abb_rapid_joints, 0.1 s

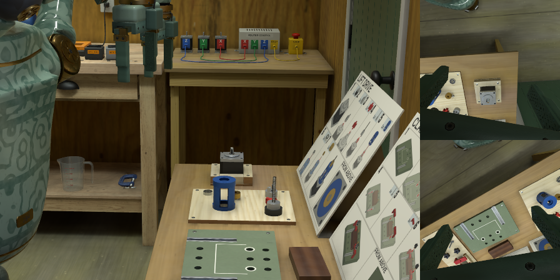R joints 141 9 -92 87 -91 118 -140, 412 17 338, 0 0 -100, 0 100 0, 110. L joints 39 139 -15 130 164 -93 44, 295 392 273, 0 0 -100, 0 100 0, 110. Torso joints 245. Base. Camera 948 -1155 565, -31 91 -27, 95 32 1
T_ROB_R: MoveAbsJ [140.9,8.7,-91.8,86.9,-91.4,118.1,-140.1], vmax, fine, tool0;
T_ROB_R: g_MoveTo 110.0;
T_ROB_L: MoveAbsJ [39.0,139.1,-14.6,129.8,163.9,-93.4,44.1], vmax, fine, tool0;
T_ROB_L: g_MoveTo 110.0;
Set_torso [244.6];
Set_base [0.0,0.0,0.0];

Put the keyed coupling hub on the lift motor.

T_ROB_R: MoveAbsJ [140.9,8.6,-91.8,86.8,-91.4,118.1,-140.1], vmax, fine, tool0;
T_ROB_L: MoveAbsJ [39.0,139.0,-14.7,129.8,163.9,-93.4,44.1], vmax, fine, tool0;
Set_base [0.1,0.1,0.0];
